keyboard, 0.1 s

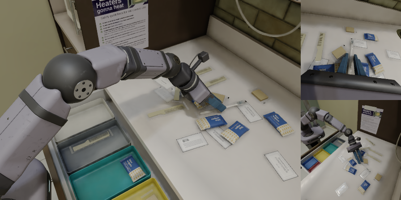R 244 590 558, 70 70 11, 26 -12 -96, 22. Camera 1514, 0 71 70, 100 -1 0

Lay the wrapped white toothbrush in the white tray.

> x2
